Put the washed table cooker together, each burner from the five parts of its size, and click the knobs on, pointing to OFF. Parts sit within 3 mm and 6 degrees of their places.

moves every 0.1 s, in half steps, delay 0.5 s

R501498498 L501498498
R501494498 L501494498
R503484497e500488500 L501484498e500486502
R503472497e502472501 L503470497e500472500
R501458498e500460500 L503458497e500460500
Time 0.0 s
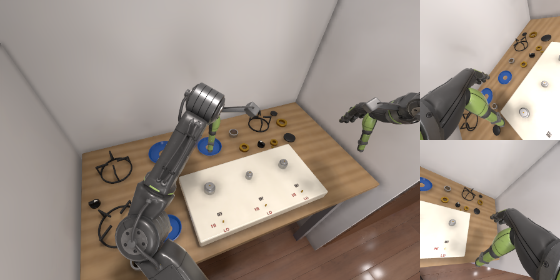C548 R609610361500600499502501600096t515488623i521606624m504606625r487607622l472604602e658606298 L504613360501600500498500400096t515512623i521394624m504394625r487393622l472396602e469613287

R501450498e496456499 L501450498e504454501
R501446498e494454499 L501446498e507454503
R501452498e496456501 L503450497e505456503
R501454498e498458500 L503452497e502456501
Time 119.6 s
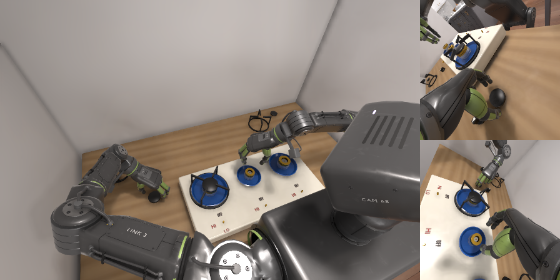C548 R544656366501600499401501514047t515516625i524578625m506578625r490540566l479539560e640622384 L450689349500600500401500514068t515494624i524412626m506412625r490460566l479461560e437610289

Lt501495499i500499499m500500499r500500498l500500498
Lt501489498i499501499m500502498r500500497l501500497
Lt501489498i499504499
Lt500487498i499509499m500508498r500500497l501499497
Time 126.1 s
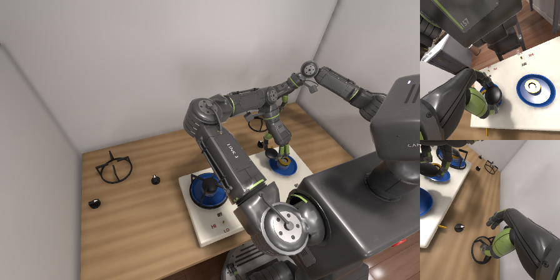C548 R576655439500600500401500488047t515516625i524578625m506578625r490540566l479539560e661622405 L565658380499600499435500576043t515482624i524423626m506424625r490458556l478458551e499595355

L501502496
L497500497
hold
L500498498
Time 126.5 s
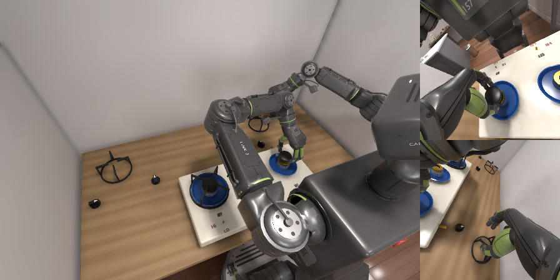C548 R576655439500600500401500488047t515516625i524578625m506578625r490540566l479539560e661622405 L582664382499600500439500580043t515482624i524423626m506424625r490458556l478458551e511601362

hold
hold
hold
L497496497
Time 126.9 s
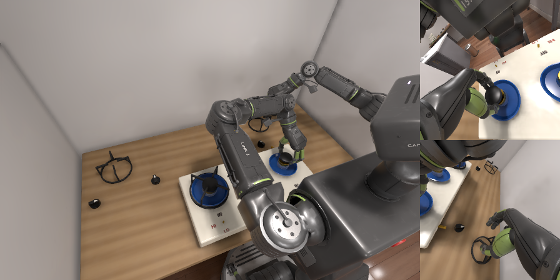C548 R576655439500600500401500488047t515516625i524578625m506578625r490540566l479539560e661622405 L583666382499600500439500579043t515482624i524423626m506424625r490458556l478458551e512602363

R497498495 L495498495
hold
hold
hold
L501500496
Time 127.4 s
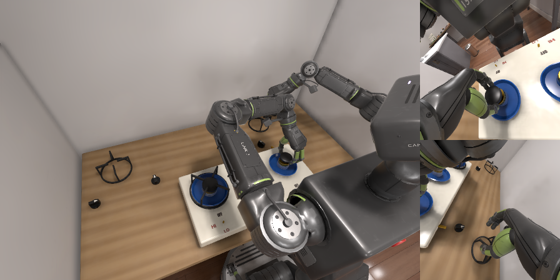C548 R576655439500600500401500488047t515516625i524578625m506578625r490540566l479539560e661622405 L583666382499600500439500579043t515482624i524423626m506424625r490458556l478458551e512602363

L501504496502502500500
L501508496
L499510496
L499510496
L497508497
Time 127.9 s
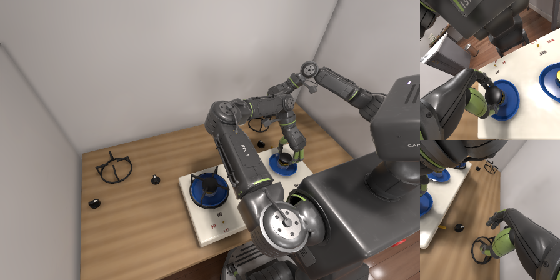C548 R576655439500600500401500488047t515516625i524578625m506578625r490540566l479539560e661622405 L583667382499600500439500579043t515482624i524423626m506424625r490458556l478458551e511602362

hold
L500500498
hold
hold
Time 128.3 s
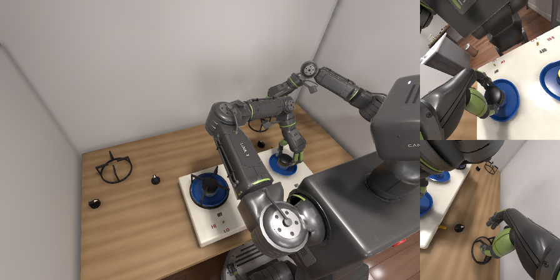C548 R576655439500600500401500488047t515516625i524578625m506578625r490540566l479539560e661622405 L583669382500600501440499580043t515482624i524423626m506424625r490458556l478458551e511603363

R507506513 Lt501490499i499505499m500504500
R516514531t500494500i500505500m500505500 Lt500497500i500502500m500501500
R525528554 Lt500501500i500499500m500499500
R531538569 L497494497t500503500i500497500m500497500
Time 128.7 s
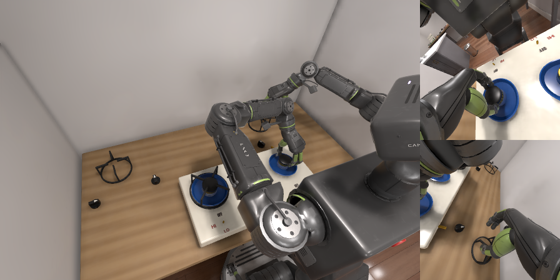C548 R576655439500600500401500488047t515516625i524578625m506578625r490540566l479539560e661622405 L583670382500600501440499580043t515482624i524423626m506424625r490458556l478458551e511604363

R535544576m500502500 L497480497500498500500t500505500i500495500m500495500
R534542574 L491466498500496500500t500507500i500493500m500493500r500500503l500501501
R525530554500508500500 L469460501500490500500t500505500i500495500m500495500r500501504l501502505e474470486
R516518533502516500500 L446460505500480500500i500498500m500498500r500500505l500501504e451472475
